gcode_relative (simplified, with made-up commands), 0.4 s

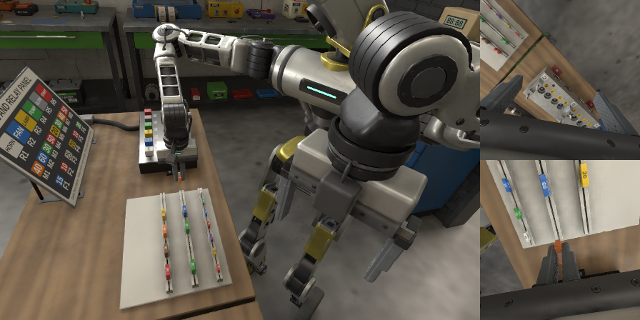R 323 -283 69, 0 1 -100, 84 -55 0, 8. L 464 192 368, 0 0 -100, 0 100 0, 110. Base. Camera 695 229 634, -62 -48 -62, -65 75 8

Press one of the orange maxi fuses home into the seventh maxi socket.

T1 G91 G1 X-57.9 Y-101.0 Z9.7 A0.0 B0.0 C0.0 S0.0
